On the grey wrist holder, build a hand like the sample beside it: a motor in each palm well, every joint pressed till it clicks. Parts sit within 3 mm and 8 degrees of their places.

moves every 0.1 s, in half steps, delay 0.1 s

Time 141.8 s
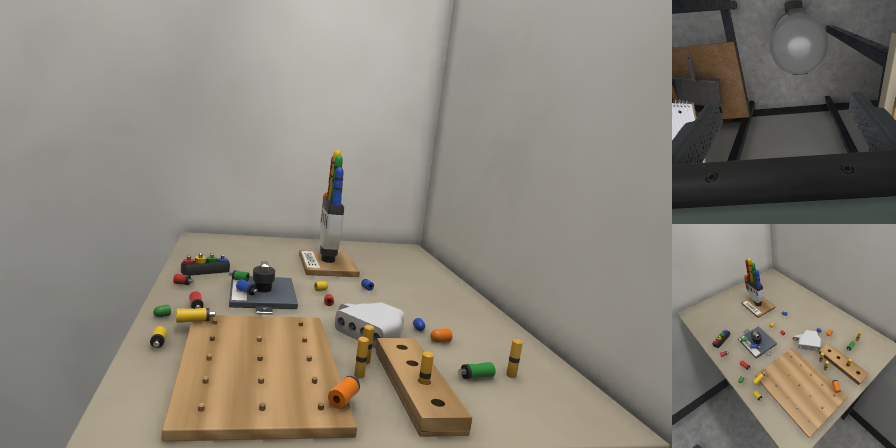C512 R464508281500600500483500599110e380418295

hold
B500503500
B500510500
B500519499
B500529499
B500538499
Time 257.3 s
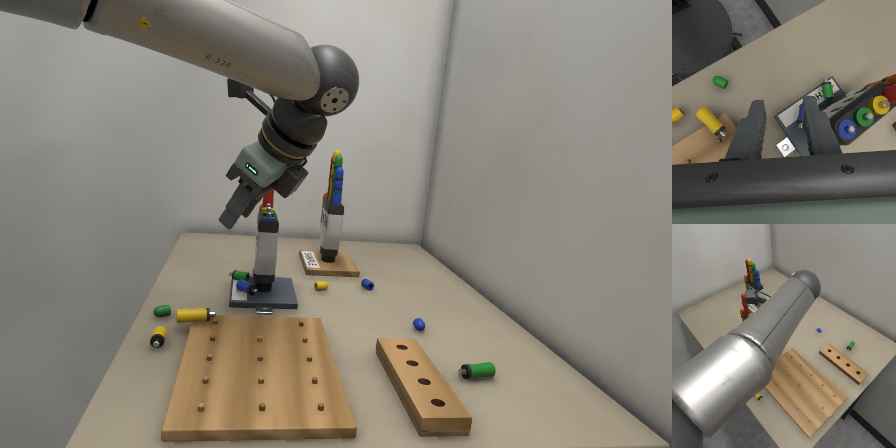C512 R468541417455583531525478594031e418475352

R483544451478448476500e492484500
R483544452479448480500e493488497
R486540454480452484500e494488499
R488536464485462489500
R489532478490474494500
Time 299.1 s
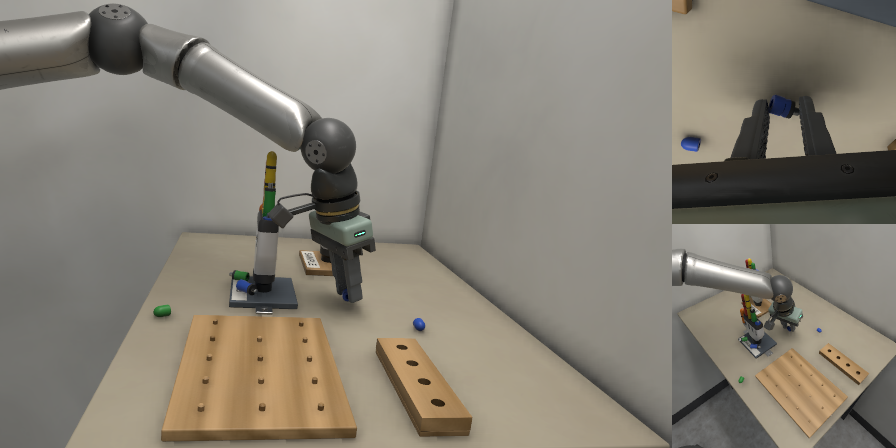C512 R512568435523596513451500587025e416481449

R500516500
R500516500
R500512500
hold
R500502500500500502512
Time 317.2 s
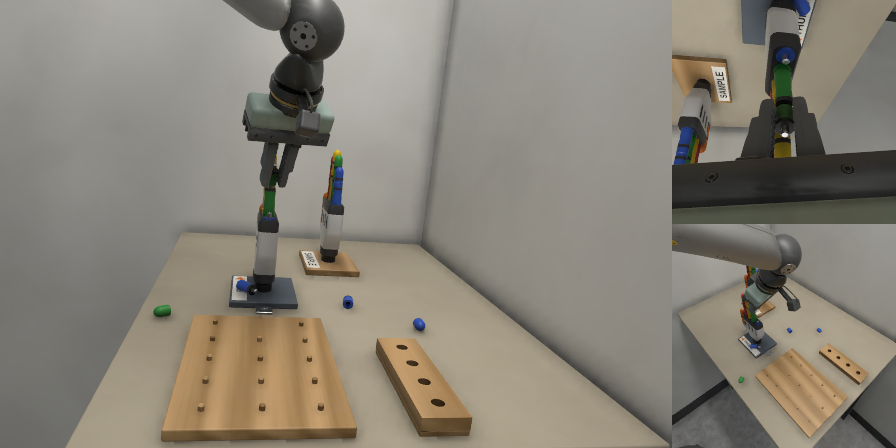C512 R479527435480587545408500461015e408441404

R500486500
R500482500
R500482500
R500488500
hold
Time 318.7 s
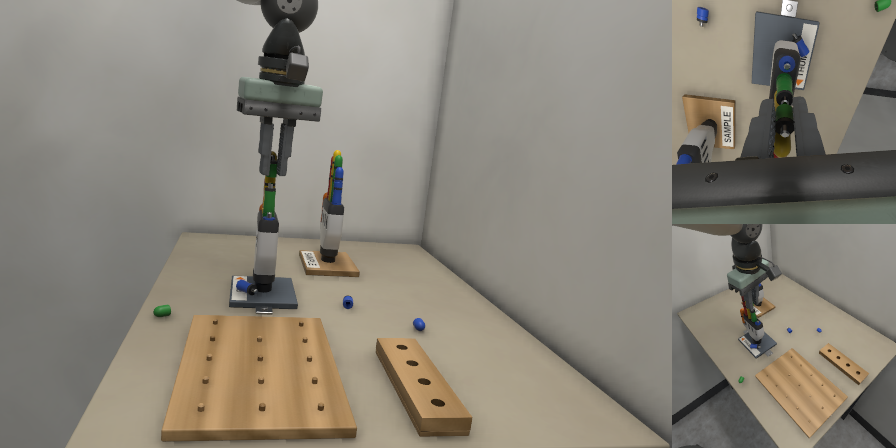C512 R479524435497600508408500461015e397435418

hold
R500508498
R501516496
R502516498
R500514500
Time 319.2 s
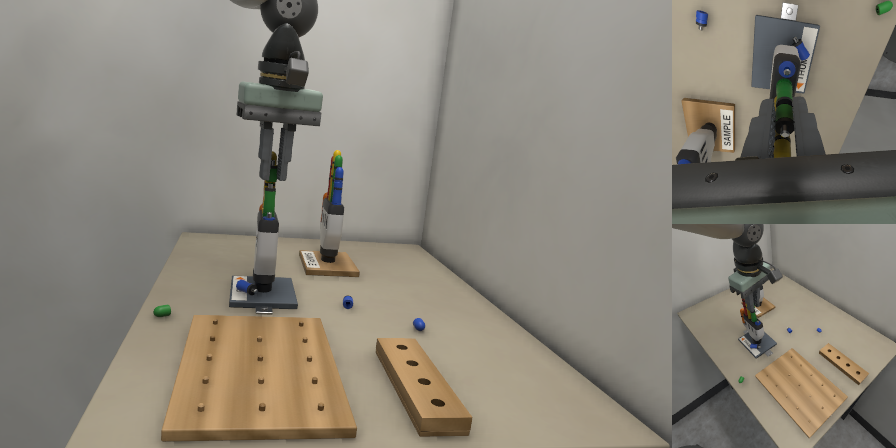C512 R479526435497600508408500461015e398435417

R498520500
R498530500
R498544500
R498554500
R499550504
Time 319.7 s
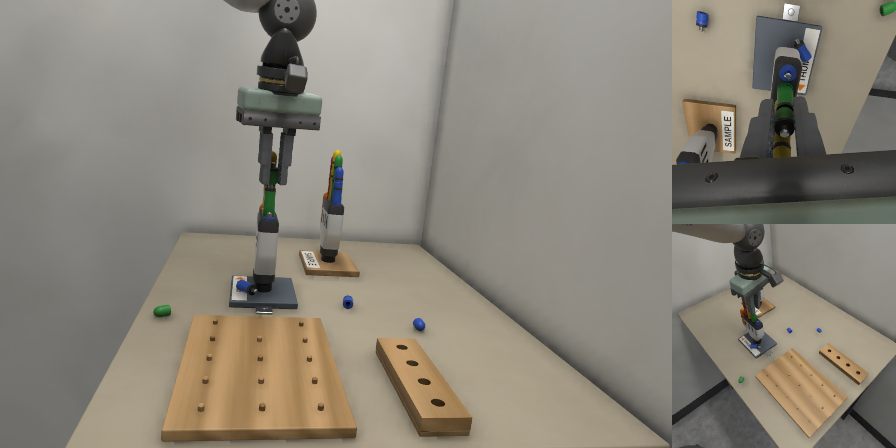C512 R480530434497600509408501461016e399436417

hold
hold
R498514502
R500500500
R500498500
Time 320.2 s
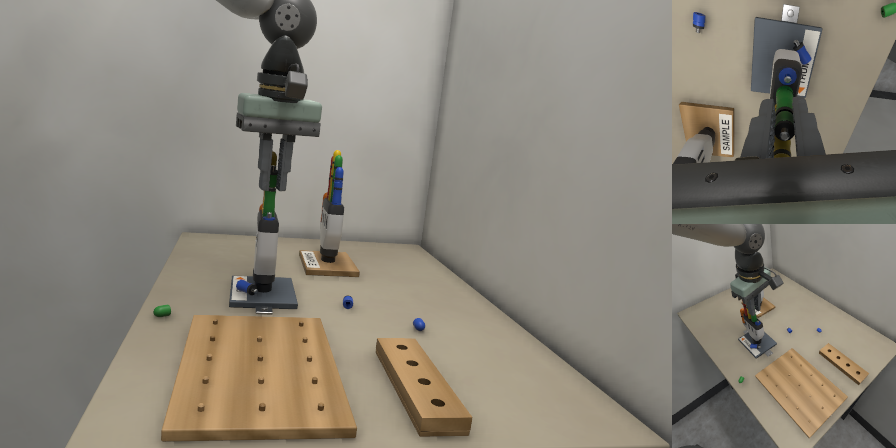C512 R480530434497600508408500461015e399436417

hold
hold
R500498500
hold
R500492500
R500486502
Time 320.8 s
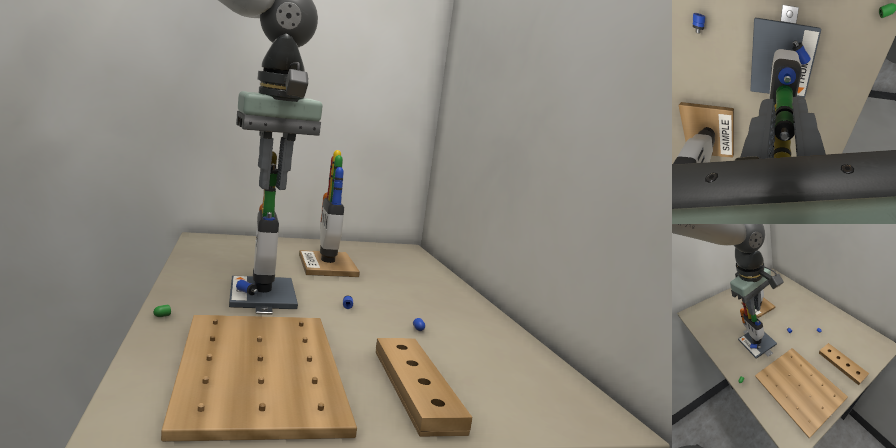C512 R480529434496600508408500461015e399436417

R500482502
R500482500
hold
hold
hold
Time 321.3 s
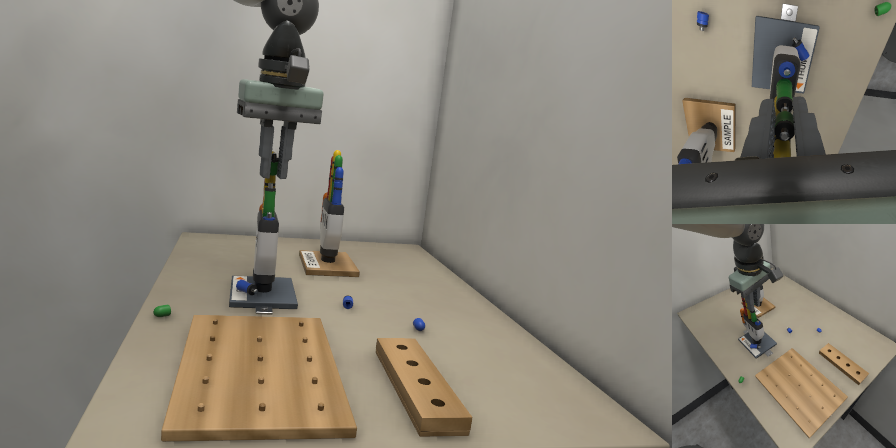C512 R480525434496600508408500461015e398435417

R500488500
R500472500
R504454501
R511442506498500498500
R535438519491502498500
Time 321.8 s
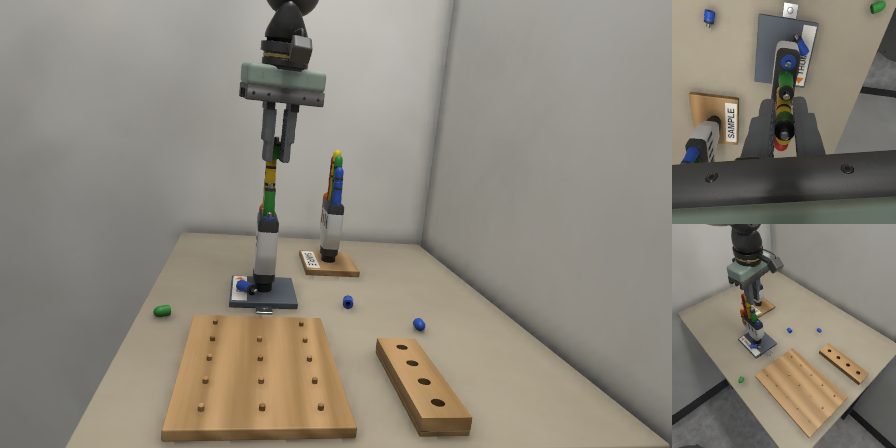C512 R480518435497600508408500461015e397434416

R558450530487504495500
R572510537484504493500
R571568535484504493500e563576552
R562606531487504495500
R548618524489502494500
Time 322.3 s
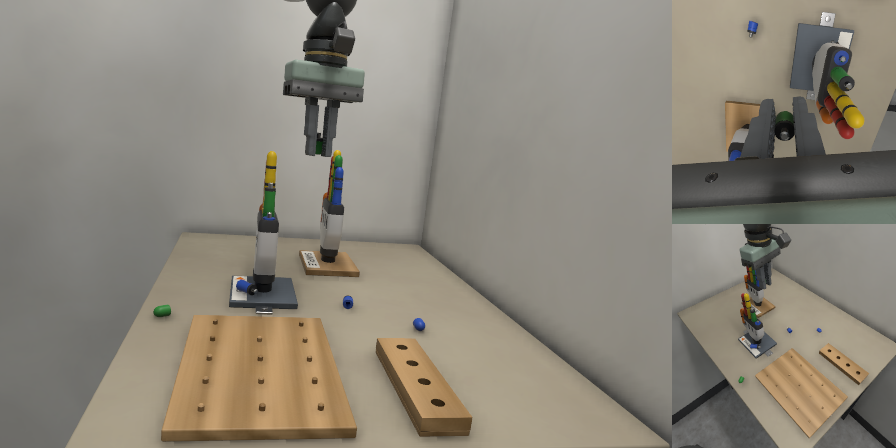C512 R497520443501600495407499464015e407446425

R539622518493502495500
R534626517493502495500
R530624516493502495500
R526616515495502497500
R521596510495502497500
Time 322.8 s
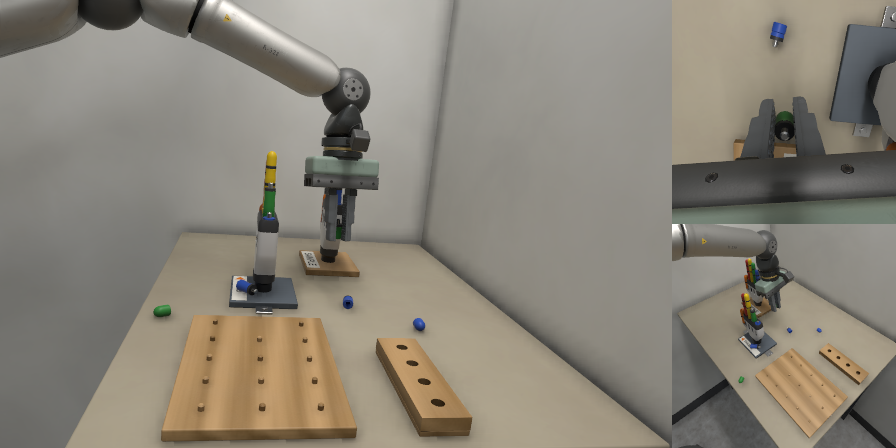C512 R507556449504599487406500466015e421472434

R513572505
R507544505
R502526502
R500518500
R500520498
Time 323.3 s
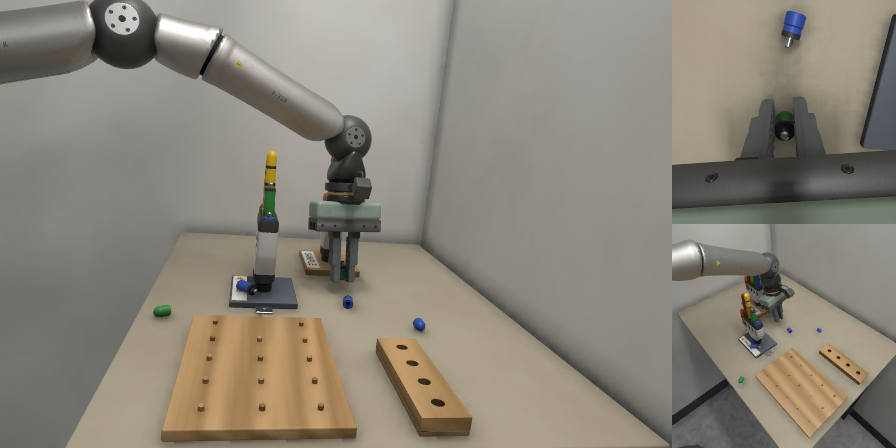C512 R509568450506599485406500466015e424480435

R500518500
R500510500e500508508
R500504500
hold
hold
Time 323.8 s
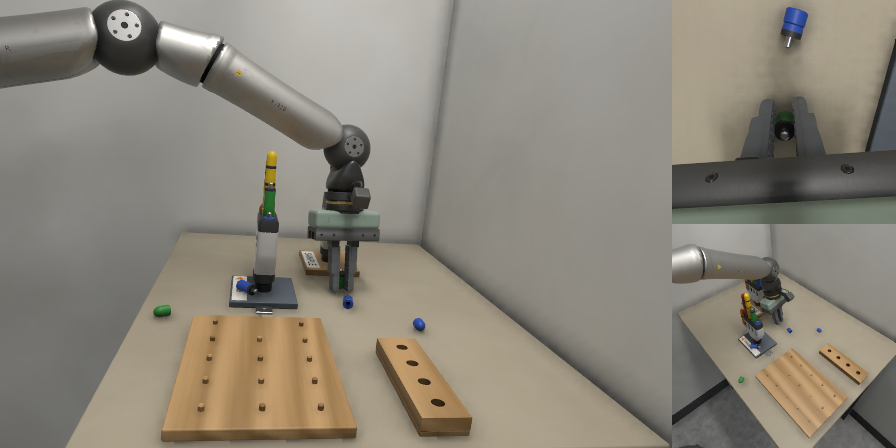C512 R509572450506599485406500466015e424482437

hold
R500500500500500500513
hold
hold
hold
hold
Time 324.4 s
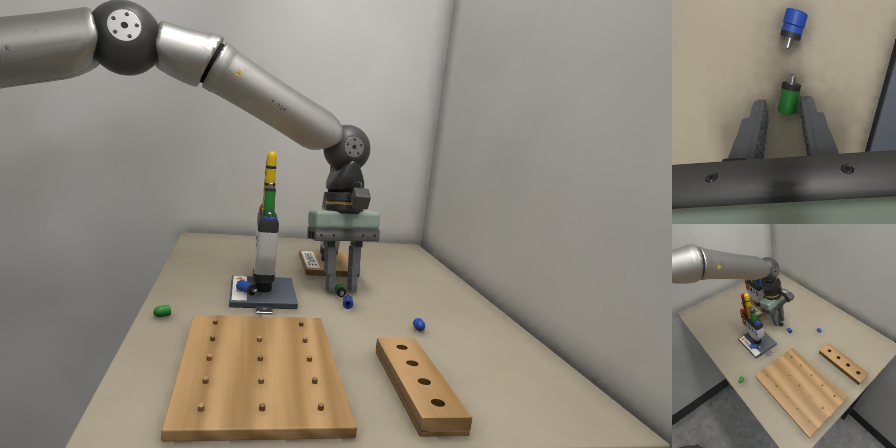C512 R509572450506599485406500466028e424482436

hold
hold
hold
R498488502
R498476502
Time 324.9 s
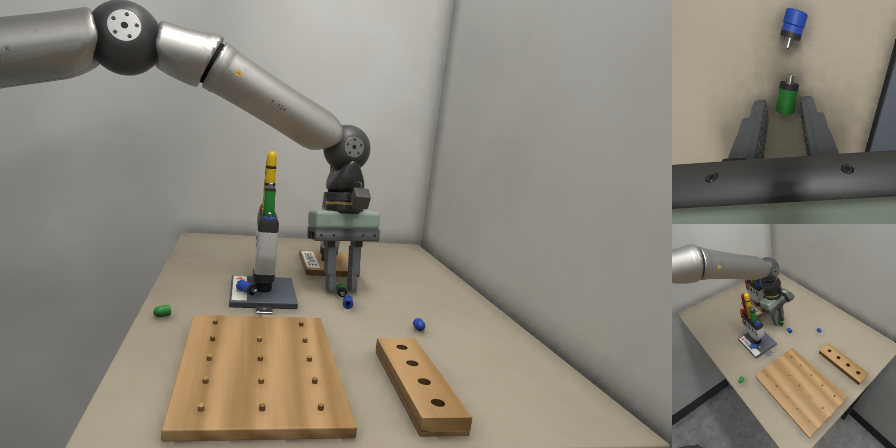C512 R509571450506599485406500466028e424481436

R500462498506504501500
R501454494515512503500
R500454484528522508500
R502462479537528510503
R503480479534526507500
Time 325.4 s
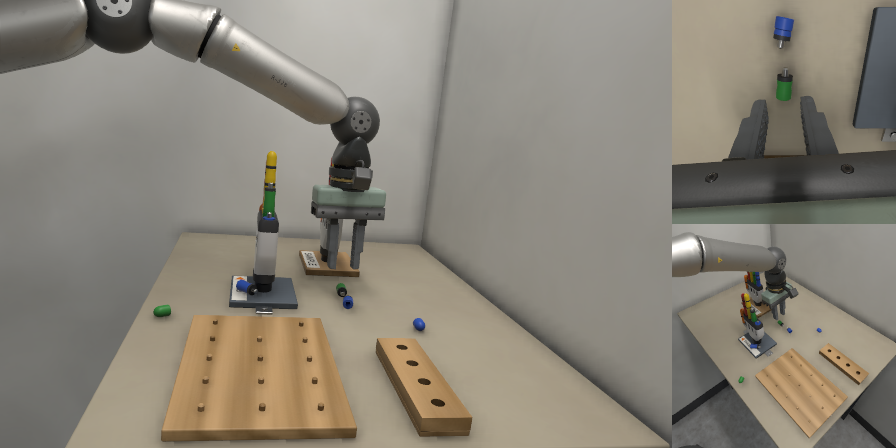C512 R509560448501600501402501478028e424475430

R501498487526520505500
R501510496515510503500
R500514500
R498510502
hold
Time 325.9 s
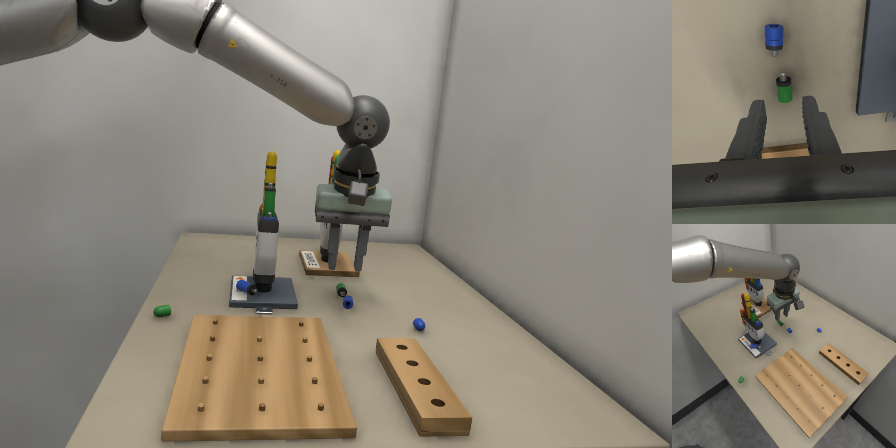C512 R510561445499599517400500490031e426472421

hold
R500516502
R501534504
R501542504
R499538504
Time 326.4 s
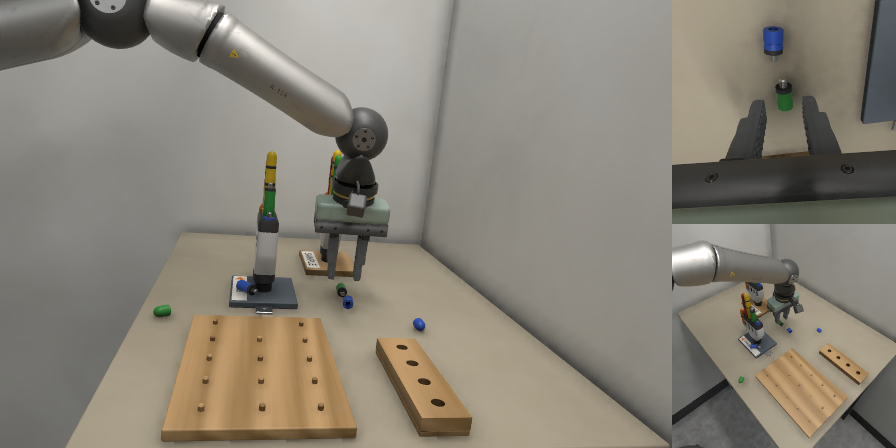C512 R510566446499599517400500490031e427474421

R498528502
R500518502
hold
R500502500
R500500500500500500469
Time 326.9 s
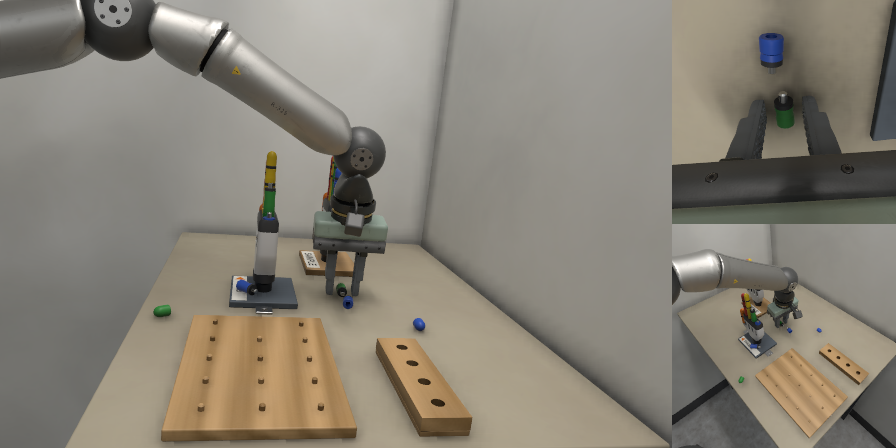C512 R509571447499599517400500490031e428478422

R500500500
hold
hold
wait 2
R500488500
R500476500500502502500
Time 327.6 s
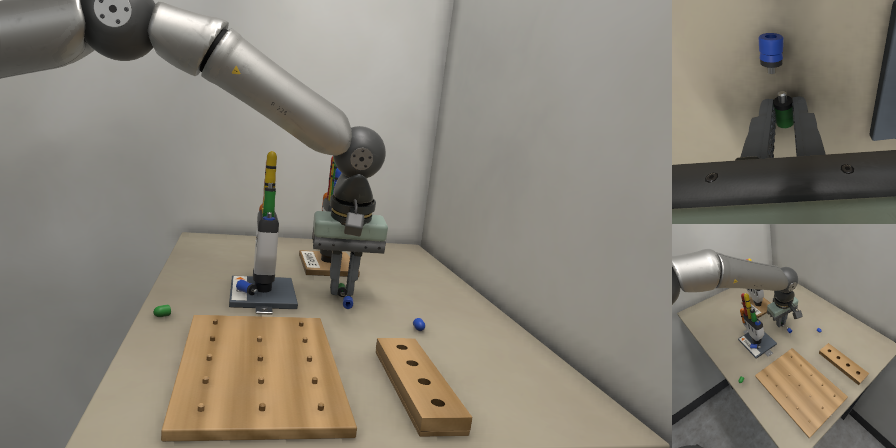C512 R509571447499599517400500490015e428477422

R497466497501508504500
R498462492504516509500
R495458487510530516500
R492460483513544524500
R492458481512552528500
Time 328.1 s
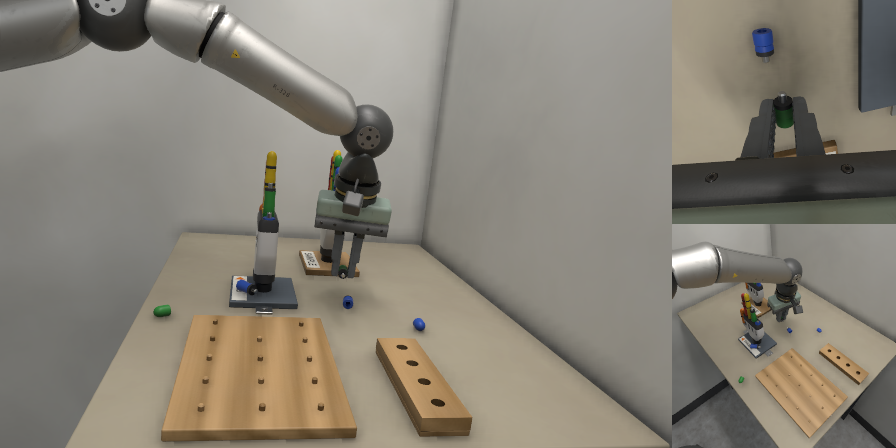C512 R509562445494598521400493504015e428475419

R492460481513554530500
R492458481513554530500
R490458482511554532500
R490458482512552534500e501498477
R490460484512552534500
